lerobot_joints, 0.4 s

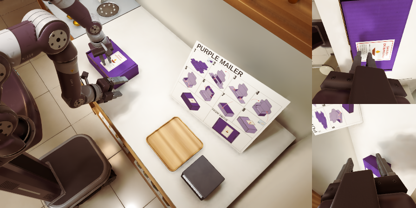R joints -14 31 59 104 11 -71 93, 455 -128 145, 84 4 -54, -54 -1 -84, 70. L joints -15 46 30 75 1 26 92, 495 72 102, 4 -2 -100, 98 -21 4, 19. Torso joints 811. Base. Camera 249 -635 917, 30 39 -87, 78 -62 -1
{"right_j1.pos": -14.5, "right_j2.pos": 31.0, "right_j3.pos": 58.7, "right_j4.pos": 104.0, "right_j5.pos": 10.7, "right_j6.pos": -71.2, "right_j7.pos": 93.4, "right_grip.pos": 75, "left_j1.pos": -14.9, "left_j2.pos": 46.4, "left_j3.pos": 29.7, "left_j4.pos": 75.3, "left_j5.pos": 1.1, "left_j6.pos": 25.9, "left_j7.pos": 91.7, "left_grip.pos": 20, "t1.pos": 810.7, "forward.pos": 0.0, "left.pos": 0.0, "turn_left.pos": 0.0}

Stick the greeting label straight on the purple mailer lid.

{"right_j1.pos": -14.4, "right_j2.pos": 31.1, "right_j3.pos": 58.7, "right_j4.pos": 103.9, "right_j5.pos": 10.6, "right_j6.pos": -71.2, "right_j7.pos": 93.5, "right_grip.pos": 75, "left_j1.pos": -6.7, "left_j2.pos": 37.8, "left_j3.pos": 28.9, "left_j4.pos": 80.6, "left_j5.pos": 1.2, "left_j6.pos": 30.4, "left_j7.pos": 83.5, "left_grip.pos": 57, "t1.pos": 810.9, "forward.pos": 0.1, "left.pos": 0.2, "turn_left.pos": 0.0}
